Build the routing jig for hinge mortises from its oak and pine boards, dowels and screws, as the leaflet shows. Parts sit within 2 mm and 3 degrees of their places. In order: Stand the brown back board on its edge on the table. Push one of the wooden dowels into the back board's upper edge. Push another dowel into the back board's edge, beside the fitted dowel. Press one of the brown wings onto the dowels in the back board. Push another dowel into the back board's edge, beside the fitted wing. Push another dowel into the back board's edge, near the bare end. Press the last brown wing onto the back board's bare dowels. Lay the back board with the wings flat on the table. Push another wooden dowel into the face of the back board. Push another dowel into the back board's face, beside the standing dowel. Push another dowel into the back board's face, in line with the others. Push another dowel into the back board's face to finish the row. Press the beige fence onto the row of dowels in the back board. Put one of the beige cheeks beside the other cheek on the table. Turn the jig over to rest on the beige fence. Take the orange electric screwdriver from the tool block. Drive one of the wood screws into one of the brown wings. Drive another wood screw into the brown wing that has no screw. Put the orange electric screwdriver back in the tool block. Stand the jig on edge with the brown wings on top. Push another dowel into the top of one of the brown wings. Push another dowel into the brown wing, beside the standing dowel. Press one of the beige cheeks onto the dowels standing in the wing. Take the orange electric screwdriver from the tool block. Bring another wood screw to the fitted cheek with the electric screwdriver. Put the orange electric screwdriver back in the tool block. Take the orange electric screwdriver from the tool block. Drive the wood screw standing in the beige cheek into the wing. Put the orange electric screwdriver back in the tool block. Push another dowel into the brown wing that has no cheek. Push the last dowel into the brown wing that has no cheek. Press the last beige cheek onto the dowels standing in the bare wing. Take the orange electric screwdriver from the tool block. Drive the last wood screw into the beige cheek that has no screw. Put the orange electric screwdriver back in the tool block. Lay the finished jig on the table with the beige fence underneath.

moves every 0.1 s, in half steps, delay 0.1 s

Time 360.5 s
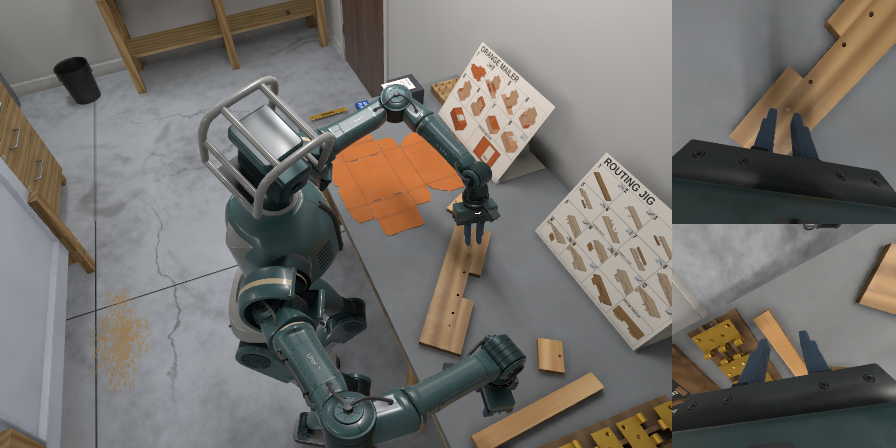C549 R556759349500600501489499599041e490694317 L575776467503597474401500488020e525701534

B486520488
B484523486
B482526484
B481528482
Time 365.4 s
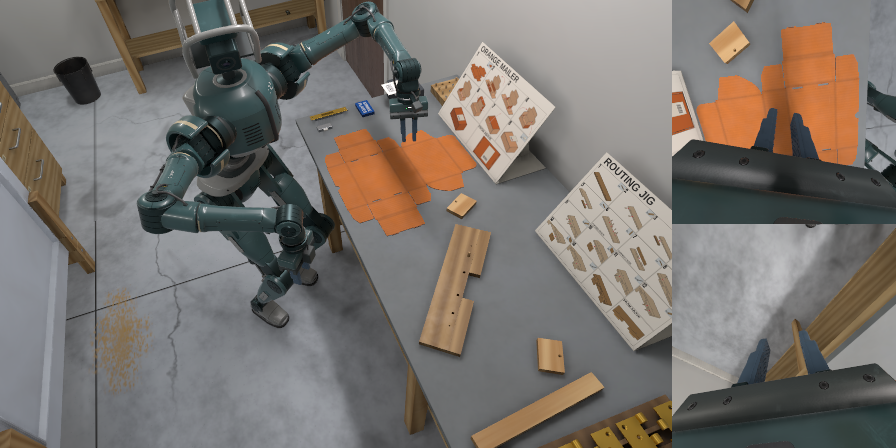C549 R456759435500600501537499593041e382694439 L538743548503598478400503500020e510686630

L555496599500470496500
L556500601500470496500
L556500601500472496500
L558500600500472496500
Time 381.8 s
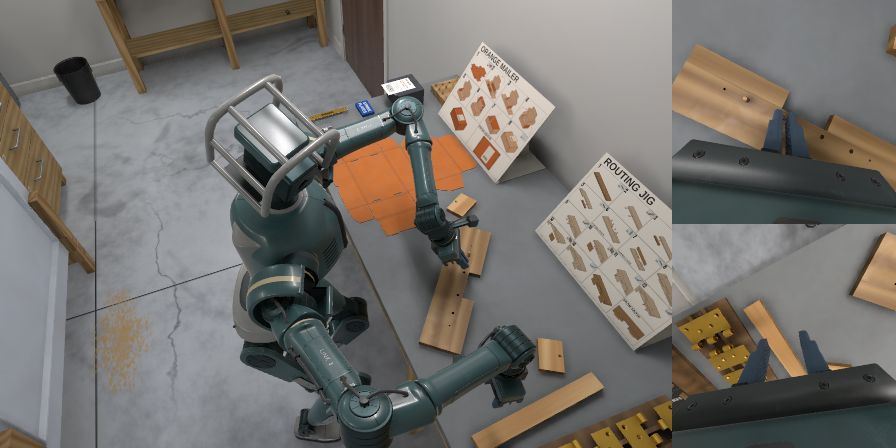C549 R563759352500600500486500599041e496695319 L568780451549587494487500401006e532704524

L499516503
L499518503
L501516502
L504512499
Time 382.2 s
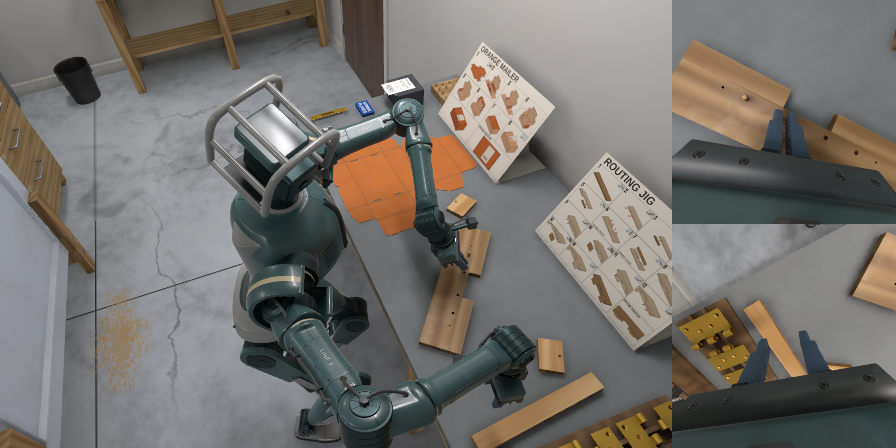C549 R563759352500600500486500599041e496695319 L568783451549587494487500401006e532706523

L506508500
L504506500
L500506500
L500508500
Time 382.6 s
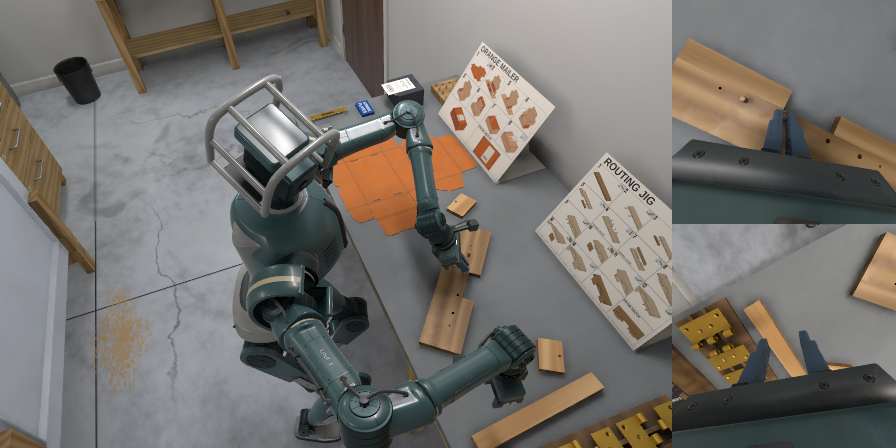C549 R563759352500600500486500599041e496695319 L568784451549587494487500401006e532707523

L500508500
hold
hold
hold
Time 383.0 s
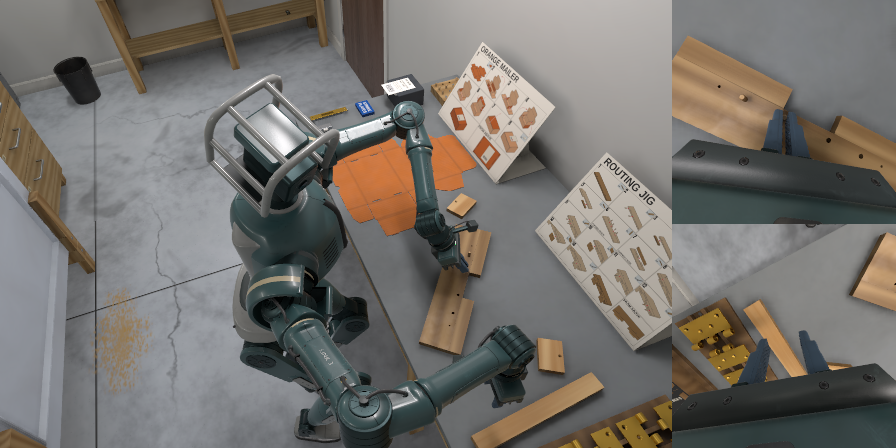C549 R563759352500600500486500599041e496695319 L568785451549587493487500401006e533707523

L502510499
L502514499
L502520499
L502522499
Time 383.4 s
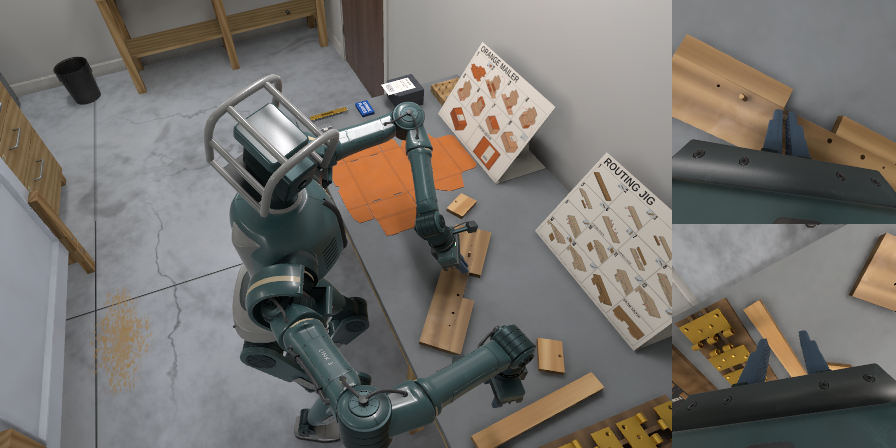C549 R562759352500600500486500599041e496695319 L568786451550587494487500401006e533708523

L500524500
L501528502
hold
hold
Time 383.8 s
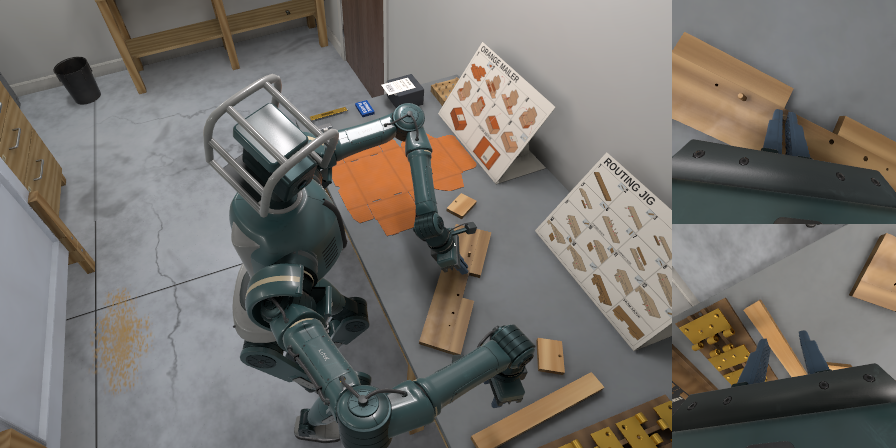C549 R562759352500600500486500599041e496695319 L568787451551586493487500401007e533709523

L500512500
L500504500e500492496
hold
L500502500
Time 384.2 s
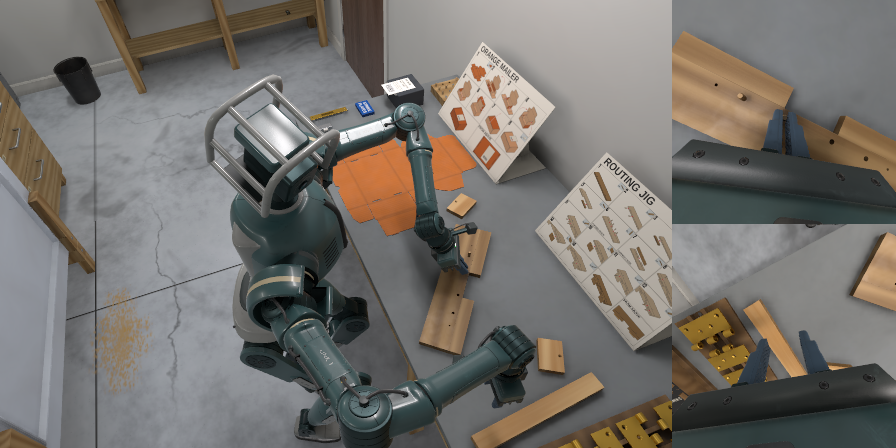C549 R563759352500600500486500599041e496695319 L568787451550587494487500401006e533708522

hold
hold
L500502500501500502514
hold
L502500499500500500500
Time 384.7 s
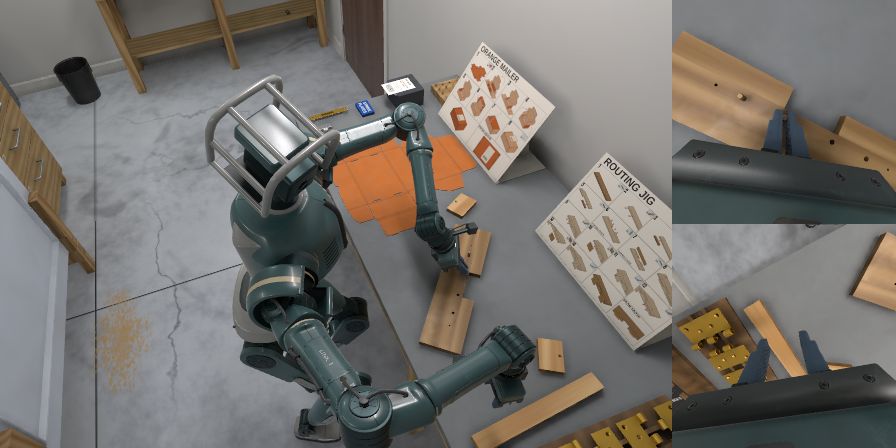C549 R563759352500600500486500599041e496695319 L568787451549587494487500401010e533708522

hold
L500498500
L500482500
L501466502501500502500
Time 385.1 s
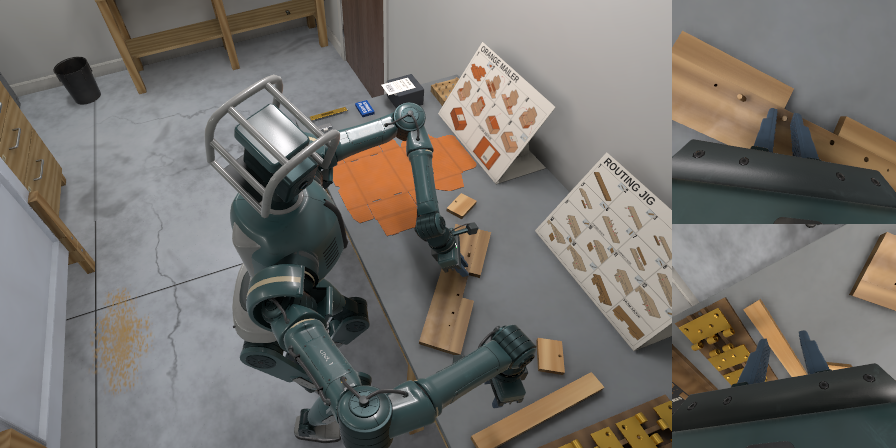C549 R563759352500600500486500599041e496695319 L568787451549587494487500401020e533708522

L501472508501500515500
L501490515504500526500
L502498516505500535500
L501498515504500533500
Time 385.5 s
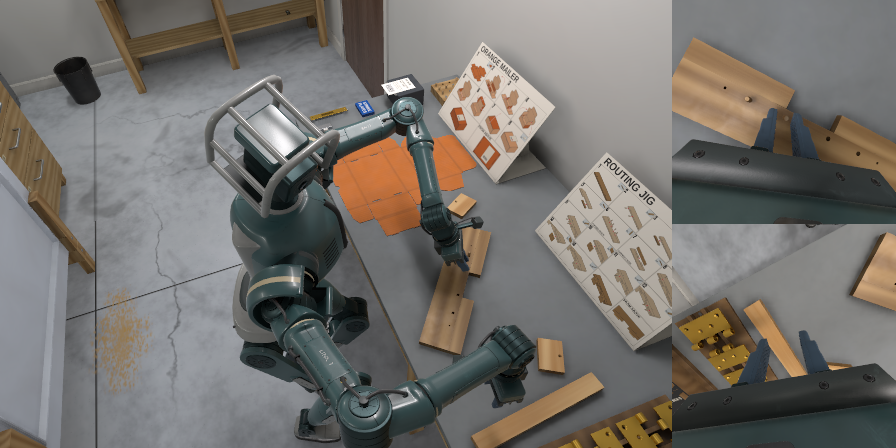C549 R563759352500600500486500599041e496695319 L568783453541591495487500401020e532704524

L502502510502500521500
L500510504501500508500
L498516501
L500520500
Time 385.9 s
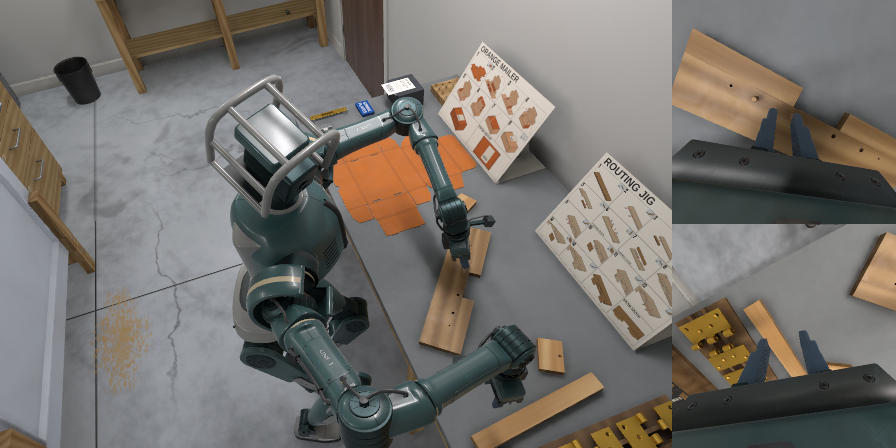C549 R563759352500600500486500599041e496695319 L569783455525597496487500401020e532705524

L500520500
L500526500
L500534500
L501540502
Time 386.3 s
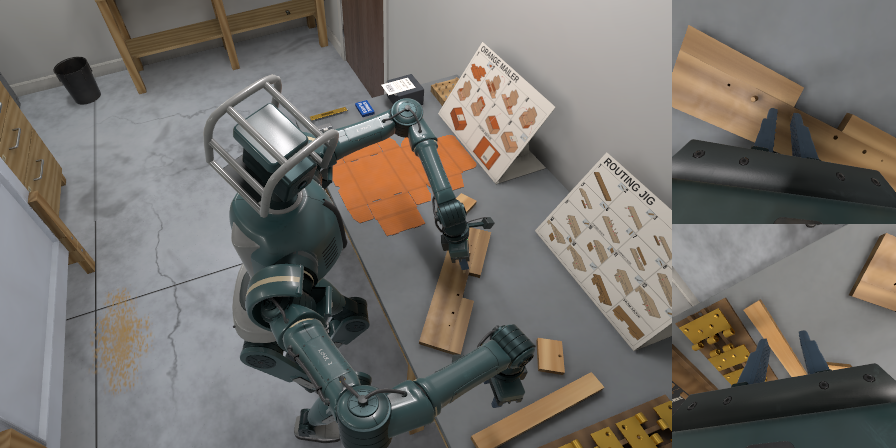C549 R562758353500600500486500599041e496695319 L569785455526596496487499401020e532706524

L501542502
L501538502
L501524502
L501508502
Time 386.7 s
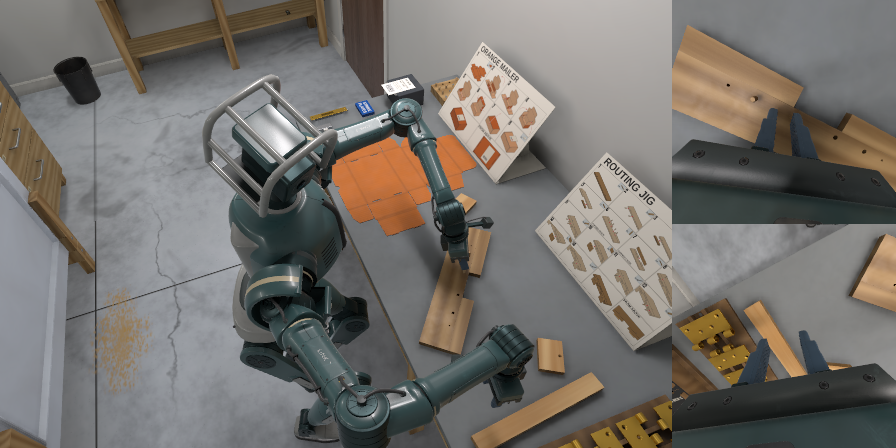C549 R562758353500600500486500599041e496695319 L569785455527596495487499401020e532706524

L500506500
hold
hold
hold
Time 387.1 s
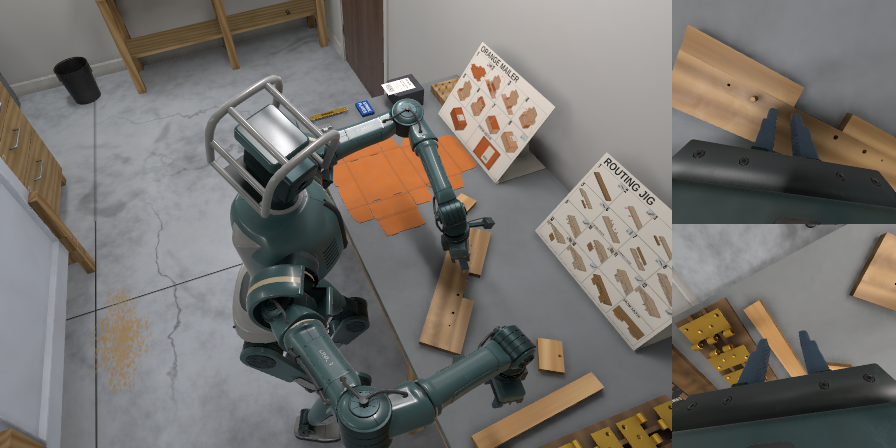C549 R562759352500600500486500599041e496695319 L569785455525597496487500401020e532706524

L500486500
L500466500
L502456499
L500462500
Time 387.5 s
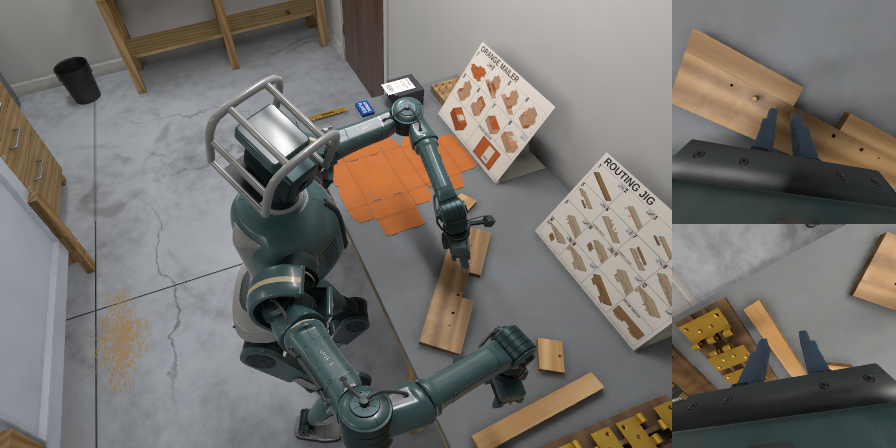C549 R563759352500600500486500599041e496695319 L569781455525597497487500401020e532704524

L500476500
hold
hold
hold
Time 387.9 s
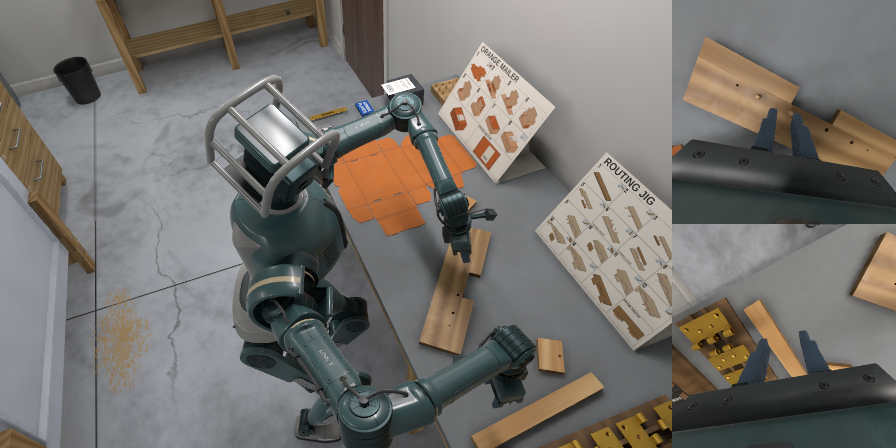C549 R563759352500600500486500599041e496695319 L569776455525597497487500401020e531702525

B499501499
B498503497
B495506495
B492509492
B489512489
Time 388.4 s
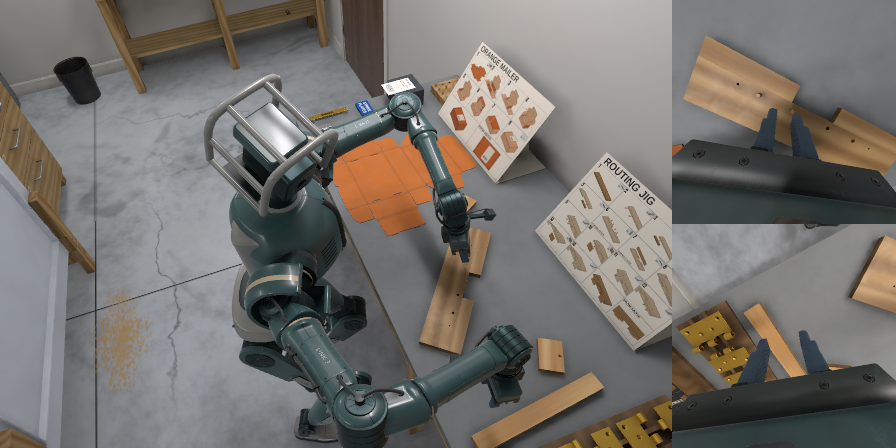C549 R560759353499600500487499599041e494695320 L568776455525597497486500401020e531702525

B487515486
B484518483
B482522481
B480524479
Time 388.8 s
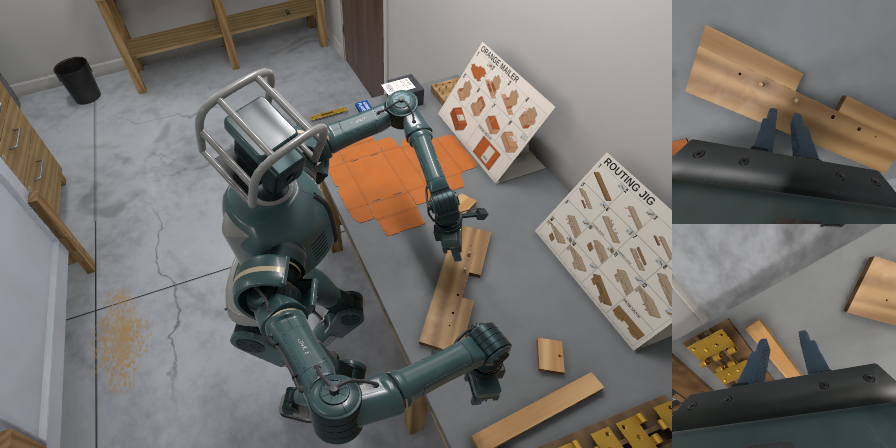C549 R551759355500600501491499600041e484695324 L562776457525597495482500402020e529702528

B478527476
B475529473
B474531472
B472533470
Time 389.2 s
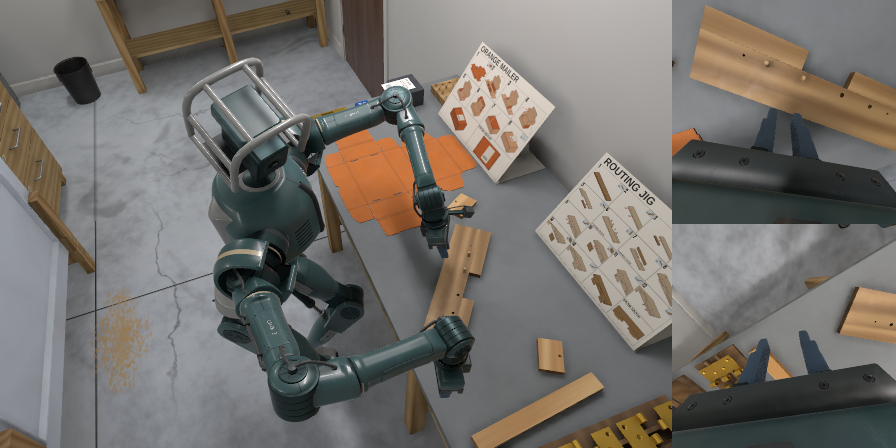C549 R535759359500600501499499600041e467695333 L553776460525597494475500403020e526702534

B471535468
B470537467
B469539466
B467540465
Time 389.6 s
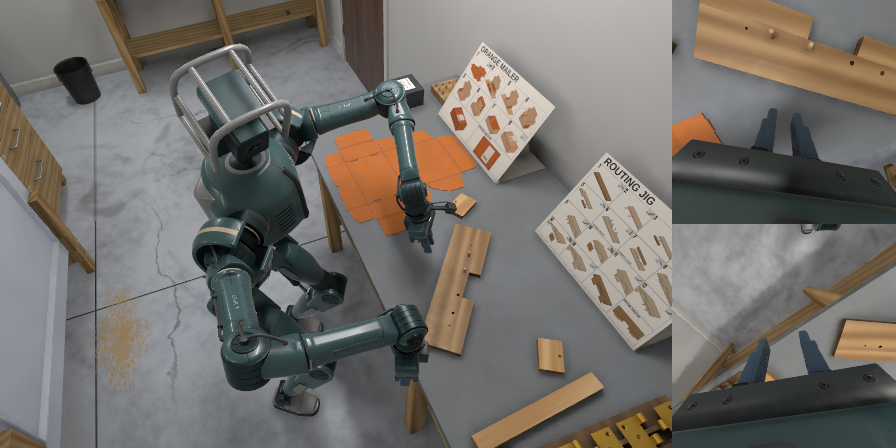C549 R514759367500600501508499600041e445695347 L543776465524597491466500406020e522702541

B466540464
B466541463
B466541462
B466542462
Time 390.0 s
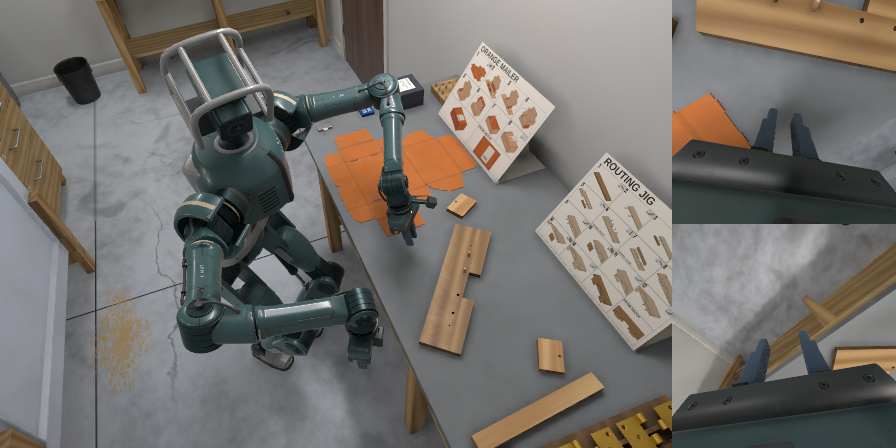C549 R492759378500600501519499598041e422695365 L531776473523597489456500410020e519702550

B466542462
B466542463
B466542463
B467540464
